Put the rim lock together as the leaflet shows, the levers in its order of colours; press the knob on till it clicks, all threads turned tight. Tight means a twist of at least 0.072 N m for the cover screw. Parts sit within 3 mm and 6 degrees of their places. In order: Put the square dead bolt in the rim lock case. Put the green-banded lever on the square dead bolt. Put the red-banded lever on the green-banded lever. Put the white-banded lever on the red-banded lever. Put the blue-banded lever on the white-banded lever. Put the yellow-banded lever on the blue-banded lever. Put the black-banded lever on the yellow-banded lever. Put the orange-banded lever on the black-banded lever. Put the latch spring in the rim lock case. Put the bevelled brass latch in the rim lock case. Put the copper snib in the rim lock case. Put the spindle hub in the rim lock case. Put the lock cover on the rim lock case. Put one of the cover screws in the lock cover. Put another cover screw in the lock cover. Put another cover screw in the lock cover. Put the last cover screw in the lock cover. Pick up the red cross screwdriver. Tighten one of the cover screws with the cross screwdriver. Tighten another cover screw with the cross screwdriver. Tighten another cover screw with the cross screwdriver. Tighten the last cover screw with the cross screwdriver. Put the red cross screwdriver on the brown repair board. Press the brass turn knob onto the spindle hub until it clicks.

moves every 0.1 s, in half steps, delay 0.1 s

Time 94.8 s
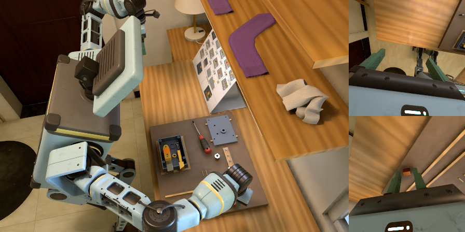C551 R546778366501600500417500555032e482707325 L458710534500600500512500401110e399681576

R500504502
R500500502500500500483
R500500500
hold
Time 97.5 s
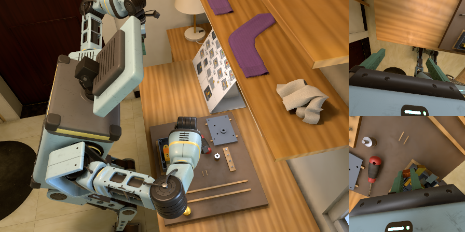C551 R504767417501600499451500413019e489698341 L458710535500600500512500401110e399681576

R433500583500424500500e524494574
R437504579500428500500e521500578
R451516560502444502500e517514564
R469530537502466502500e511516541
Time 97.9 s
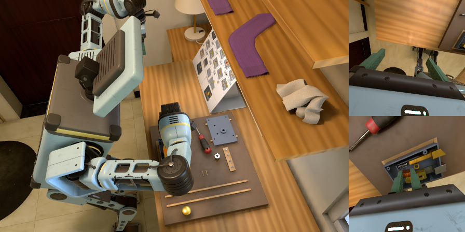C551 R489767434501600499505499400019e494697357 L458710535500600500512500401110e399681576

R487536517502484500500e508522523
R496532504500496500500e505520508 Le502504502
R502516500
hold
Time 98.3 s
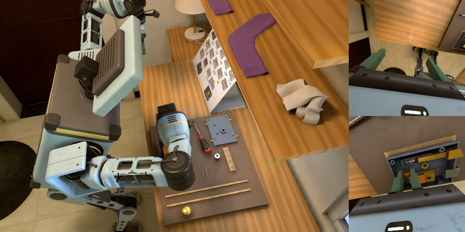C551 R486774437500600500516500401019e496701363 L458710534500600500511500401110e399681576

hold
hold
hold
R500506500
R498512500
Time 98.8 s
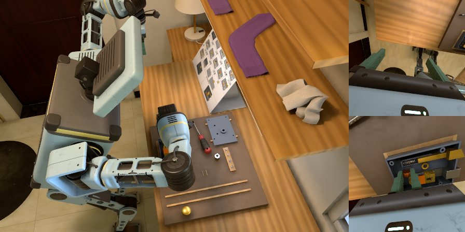C551 R487774437500600500515500401019e496701363 L458710534500600500512500401110e399682576

R498514498500498500500
R500512498
R500512500
R500510500
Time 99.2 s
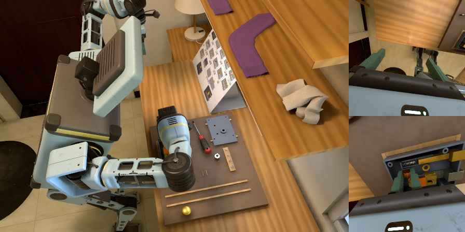C551 R486777437500600500516500401019e497703363 L458710534500600500512500401110e399682576

R500506500
hold
hold
R500504500500500500510
R500504500500500500505
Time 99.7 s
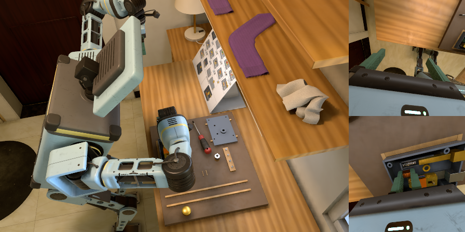C551 R486778437500600500516500401019e497704363 L458710534500600500512500401110e399682576

hold
hold
R500486500
R500464500
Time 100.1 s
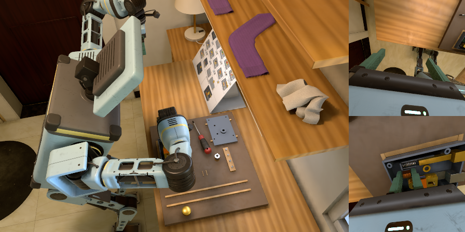C551 R486779437500600500516500401024e497704363 L458710535500600500512500401110e399682576

R508450497500510500500
R525450490500524500500
R548464482500542500500
R568484474500560500500e492486477
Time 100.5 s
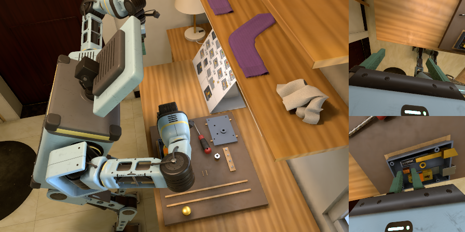C551 R489769436500600500508500400024e496699361 L458710535500600500512500401110e399682576

R579496471500572500491
R583498469500576500500
R581498469500574500500
R581498469500574500500
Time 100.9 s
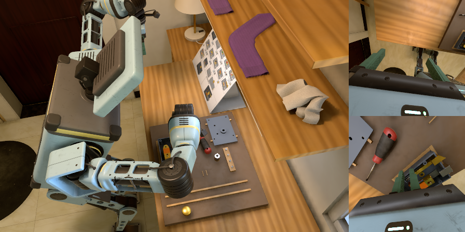C551 R505767430500600500458500409015e494698355 L458710534500600500512500401110e399682576

R581498469500574498500e499500494
R581498469500574498500e500498500
R577496470500570498500e502500504
R566498474500560500500e503502508
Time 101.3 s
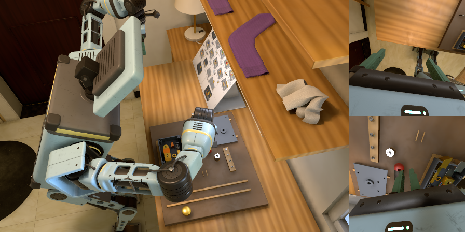C551 R523766424500600500416500446015e494698353 L458710534500600500512500401110e399682576

R550500480500546500500
R535498487500532498500
R521500494498518498500
hold
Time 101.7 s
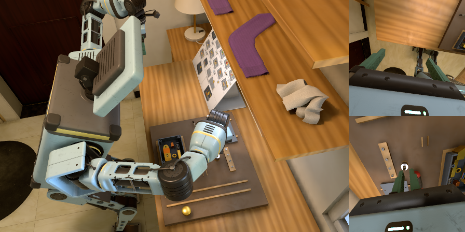C551 R535766419500600500402500481015e494699354 L458710534500600500512500401110e399682576

R502500500500502500500
hold
hold
R498516498
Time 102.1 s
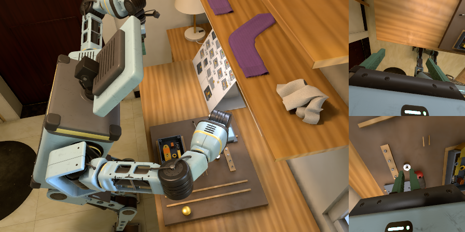C551 R536766419500600500401500485015e494699355 L458710535500600500512500401110e399682576

R498532498
R500536498500498500500
R500530500
R500524502
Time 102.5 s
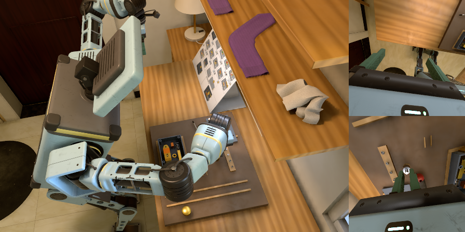C551 R536771418500600500401500484015e495702355 L458710534500600500512500401110e399682576

R500518500
R500510500
R500506500500500500485
hold
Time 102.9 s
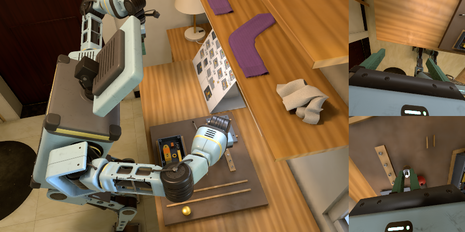C551 R536775419500600500401500484015e495704355 L458710535500600500512500401110e399682576

hold
hold
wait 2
R500484498
R498460500
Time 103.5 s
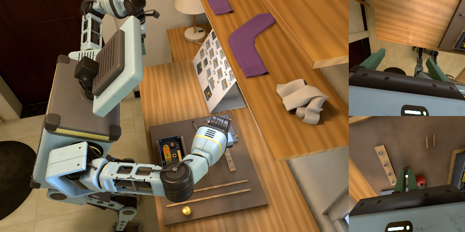C551 R536775419500600500401500483008e495704355 L458710534500600500512500401110e399682576

R488442501
R472442504
R443462507e487464483
R417486511
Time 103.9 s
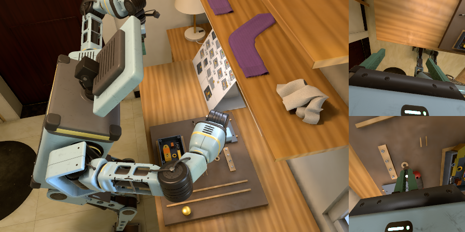C551 R533764419501600500401501483008e494698353 L458710534500600500512500401110e399682576

R407498512
R403500512
R403500512
R402500514
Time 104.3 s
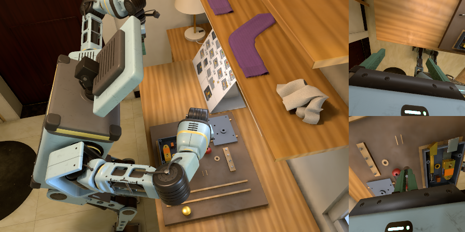C551 R513763421501600500401501483008e491694349 L458710534500600500512500401110e399682576

R406500514e496482504
R415504511e497482508
R441520509
R465536505
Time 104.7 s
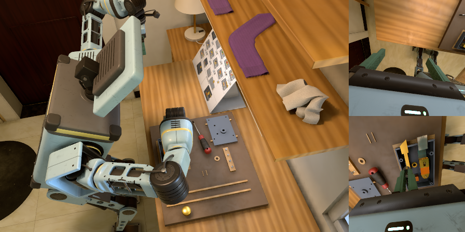C551 R493763424501600500401501484008e490690349 L458710535500600500512500401110e399682576

R484538503
R496528500
R500514500
R500504500
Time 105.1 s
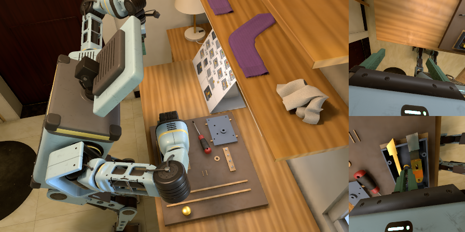C551 R488770424500600500401500483008e492694350 L458710534500600500512500401110e399682576

hold
hold
R502506500
R502512500500502500500
R502514502
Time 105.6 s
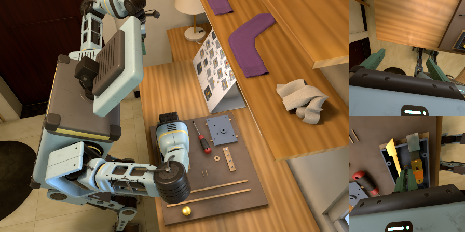C551 R488771424500600500401500484008e492694350 L458710534500600500512500401110e399682576

R502512502
R500508500
hold
hold
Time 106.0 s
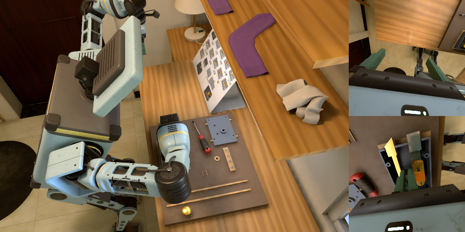C551 R489774424500600500401500484008e493696351 L458710534500600500512500401110e399682576

R500502500500500500510
hold
hold
hold
R500488500
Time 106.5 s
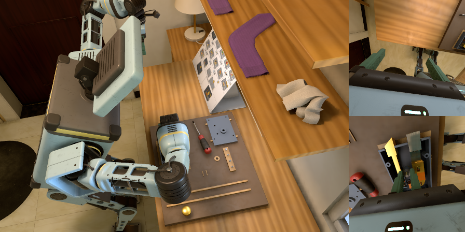C551 R489774424500600500401500484018e493696351 L458710534500600500512500401110e399682576

R500466500
R517456508500486500500
R546466522500464500500e501486516
R571484536500446500500
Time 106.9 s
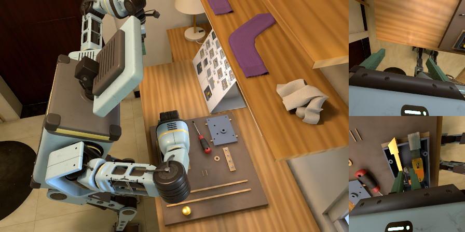C551 R490768425501600500402501480018e492693351 L458710534500600500512500401110e399682576

R587496544500434500500
R590502546500430500522
R592504546500428500500
R592504546500428498500
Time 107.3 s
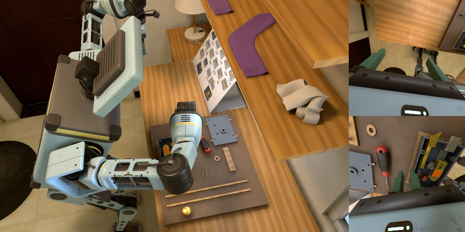C551 R508766434500600500421500438018e495696359 L458710535500600500512500401110e399682576

R592504546500428498500
R592504546500430498500
R590504546500430498500
R585502543500434498500
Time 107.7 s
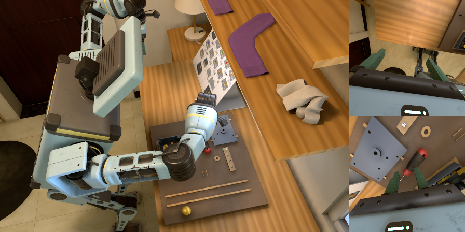C551 R530767445500600500470500405040e497705378 L458710534500600500512500401110e399682576

R575502539500442498500
R560502529500454498500
R542502522500468498500
R525502512500480498500
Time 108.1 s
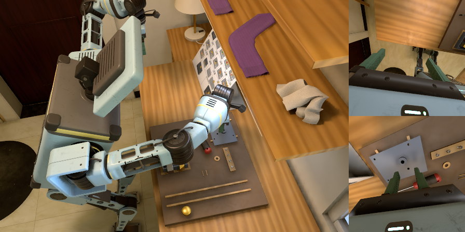C551 R544767452500600501507501400040e496708391 L458710535500600500512500401110e399682576

R512500505
hold
hold
R502520502498500500500
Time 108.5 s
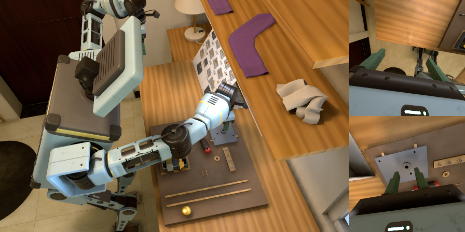C551 R547767454500600501516501401040e495710397 L458710534500600500512500401110e399682576

R502540502
R500548500
R500540500
R498530500
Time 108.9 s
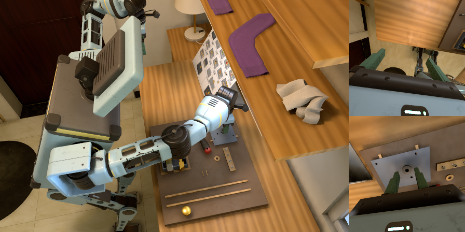C551 R547774454500600500516500401040e495713398 L458710535500600500512500401110e399682576

R500522500
R500512500
hold
hold
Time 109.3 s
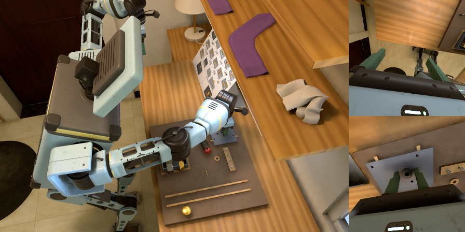C551 R547778454500600500516500401039e495716398 L458710534500600500512500401110e399682576

R500504500500500500476
hold
hold
hold
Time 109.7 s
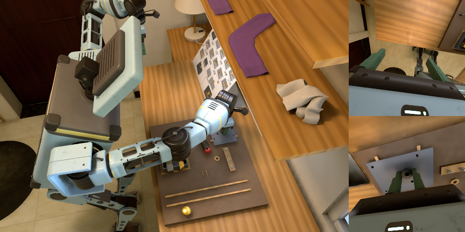C551 R547778454501600500515500401028e495716398 L458710535500600500512500401110e399682576

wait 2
R500480500
R496454498
R479440490
R456446478e512452433
